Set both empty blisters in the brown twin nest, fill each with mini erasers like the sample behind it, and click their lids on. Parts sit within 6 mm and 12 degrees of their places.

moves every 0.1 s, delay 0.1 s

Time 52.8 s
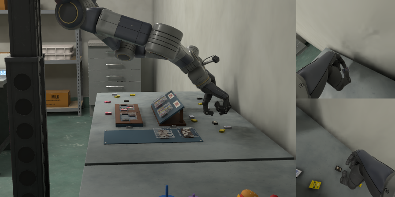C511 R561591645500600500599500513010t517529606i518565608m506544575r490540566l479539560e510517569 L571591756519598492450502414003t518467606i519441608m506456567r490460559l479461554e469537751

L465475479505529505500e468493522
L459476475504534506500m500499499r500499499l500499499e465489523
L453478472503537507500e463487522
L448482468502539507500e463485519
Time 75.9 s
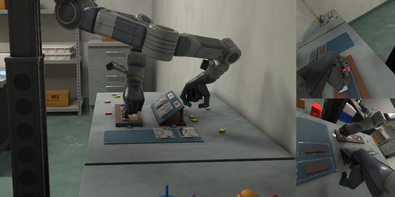C511 R540580627500600500421500561017t517525606i517569608m507544574r490540566l479539560e507518564 L477594650480598501486496599004t518467607i519441608m506455565r490458558l478459552e488512746

L497502497498500485500t500497499i500504498
L498501498498500489500t500499499i500501499
L499500499t500501500i500499500
Lt500502500i500498500
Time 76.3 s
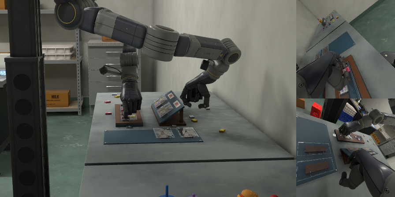C511 R540580627500600500421500561017t517525606i517569608m507544574r490540566l479539560e507518564 L477594649496600499486500599004t518468607i519441608m506455565r490458558l478459552e482520750

Lt500504501i500496500
Lt500503500i500494500m500501503r500500502l500501502
Li499496500m500500506r500501505l501502503
Lt499501499m500500506r500501504l500501502
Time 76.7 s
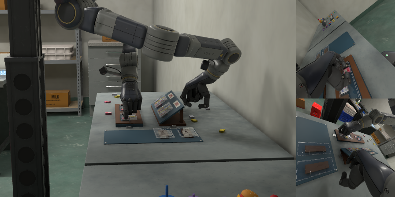C511 R540580627500600500421500561017t517525606i517569608m507544574r490540566l479539560e507518564 L477595649496600499486500599009t518471607i519437608m506456565r490458558l478459553e482521750

L499499500m500500506r500500504l501502503
L499495500r500500502l501502503
L500491501500499500500m500501503r500500502
L505485505501495500500r500500502l500500502
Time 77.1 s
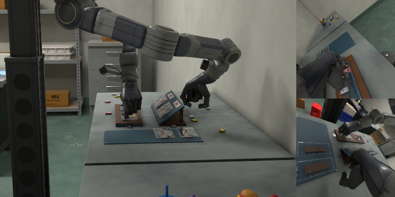C511 R540580627500600500421500561017t517525606i517569608m507544574r490540566l479539560e507518564 L477594649496600499486500599011t517472606i518435608m506456572r490459563l479461557e482520750

L512480510501490500500m500500501r500500502
L522476517500485499500
L530473524501481499500r500501501l500499501
L538475530501478500500e480477522
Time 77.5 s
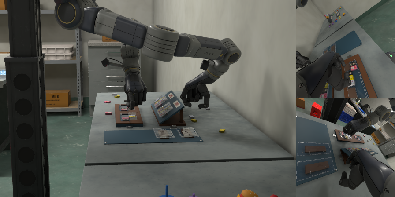C511 R540580627500600500421500561017t517525606i517569608m507544574r490540566l479539560e507518564 L483585654496600499472500596010t517472606i518435608m506457574r490459565l478461559e478516755

L543479534501476500500e479478520
L547483536501475499500e479485516
L548487537501475499500e482490512
L548492538501475499500e486496508
